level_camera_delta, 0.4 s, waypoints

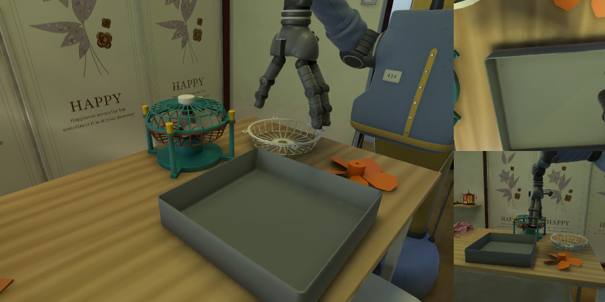R 140 191 635, 0 100 0, 63 0 -78, 152, tips 0 -92 177, 15 90 178, -15 90 178. Base. Camera 384, 0 43 90, 100 1 0

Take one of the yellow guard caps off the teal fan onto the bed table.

R497502501500500500500 B546419565
